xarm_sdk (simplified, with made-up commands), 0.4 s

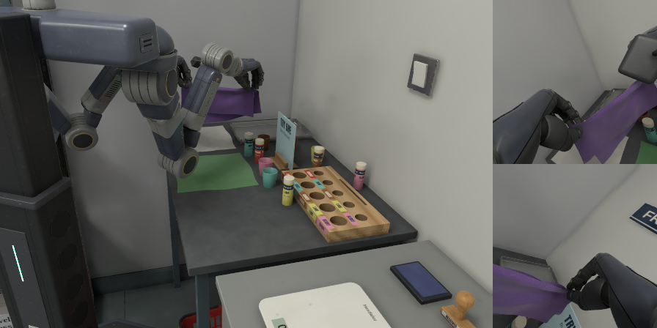R 521 -325 1121, 47 -19 -86, 86 -13 49, 1, tips 14 40 125, 21 53 126, 4 59 124, -13 49 122, -28 51 109. L 480 -125 1120, 41 -31 -86, -89 8 -45, 0, tips 16 -41 122, 21 -55 125, 4 -54 124, -12 -51 122, -28 -52 109. Base. Camera -693 -637 1451, 87 22 -44, 26 -96 3
right.set_servo_cartesian([520.6, -325.4, 1120.6, 150.3, 5.9, 78.1])
right.set_gripper_position(10)
right.move_thumb(13.7, 39.8, 125.0)
right.move_index(20.6, 52.5, 126.3)
right.move_middle(4.0, 59.4, 124.3)
right.move_ring(-12.5, 48.8, 121.6)
right.move_little(-27.5, 51.2, 108.8)
left.set_servo_cartesian([479.5, -125.3, 1120.1, -152.3, -14.0, -102.1])
left.set_gripper_position(0)
left.move_thumb(15.8, -41.2, 122.1)
left.move_index(20.8, -55.0, 124.7)
left.move_middle(3.8, -54.5, 124.4)
left.move_ring(-12.4, -51.0, 121.8)
left.move_little(-27.9, -52.4, 109.3)
base.move(0.0, 0.0, 0.0)

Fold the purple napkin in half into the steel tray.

right.set_servo_cartesian([520.7, -325.6, 1120.5, 150.2, 5.9, 78.0])
right.set_gripper_position(0)
right.move_thumb(16.3, 54.4, 120.5)
right.move_index(19.8, 41.1, 122.4)
right.move_middle(4.0, 58.9, 124.5)
right.move_ring(-12.6, 48.9, 121.7)
left.set_servo_cartesian([479.5, -125.2, 1120.2, -152.3, -13.9, -102.1])
left.set_gripper_position(4)
left.move_thumb(16.3, -46.0, 120.4)
left.move_index(20.4, -49.9, 122.9)
left.move_middle(4.0, -54.0, 123.8)
left.move_ring(-12.4, -51.5, 121.7)
left.move_little(-27.7, -53.2, 109.4)
